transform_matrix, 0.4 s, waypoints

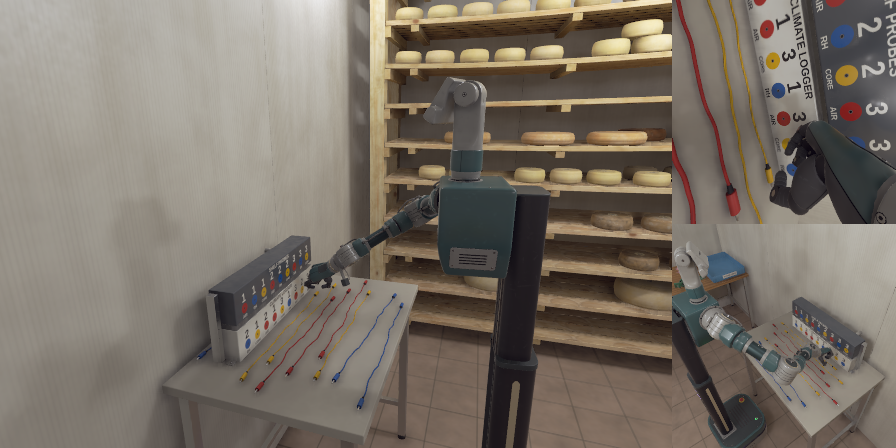R 571 -402 55, 23 -50 -83, 93 37 4, 13, tips 17 27 107, 17 67 107, 6 43 74, -10 40 66, -21 39 60. Base. Camera 121 1009 733, 24 -93 -27, -97 -25 -2
matrix: -0.289 0.928 0.235 0.571 0.780 0.370 -0.504 -0.402 -0.555 0.037 -0.831 0.055; gripper: 0.013; thumb: 0.017 0.027 0.107; index: 0.017 0.067 0.107; middle: 0.006 0.043 0.074; ring: -0.010 0.040 0.066; little: -0.021 0.039 0.060
base: 0.000 0.000 0.000

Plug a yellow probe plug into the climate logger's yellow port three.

matrix: -0.313 0.900 0.303 0.591 0.650 0.436 -0.622 -0.454 -0.692 0.002 -0.722 0.028; middle: 0.006 0.044 0.074
